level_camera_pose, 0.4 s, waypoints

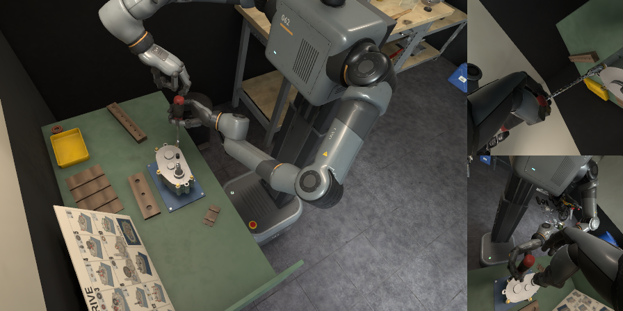R -125 576 633, 0 100 -1, 98 0 -22, 51, tips 17 13 124, 27 81 125, 6 81 124, -13 40 67. L -131 722 633, -96 10 -28, 27 -7 -96, 0, tips 16 -40 121, 24 -54 123, 6 -51 122, -14 -58 120. Base. Camera 1807, 8 82 57, 99 -10 0
R469644408500600499598500478051t500500500i500500500m500500500r500500500 L467680408404510472527493404000t500500500i500500500m500500500r500500500 B500500500

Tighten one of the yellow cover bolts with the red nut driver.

R472646411496600494559497420052t500499500 L467681409404510472527493404000t504485494i499514494m500501500
